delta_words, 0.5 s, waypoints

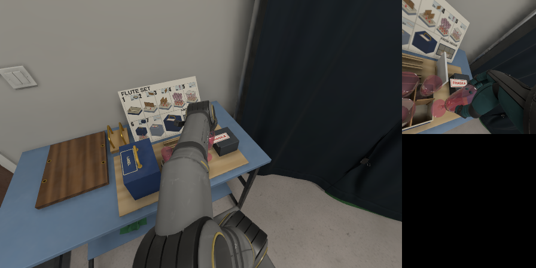R 25 448 438, 0 100 1, 35 -1 94, 39, tips 13 12 104, 18 64 105, 3 65 106. Base. Camera 1512, 0 71 71, 100 0 0

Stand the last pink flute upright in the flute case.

R left 34 down 1 near 15 tipaway 0 close 15t500514498i500494499m500493499 B500500500
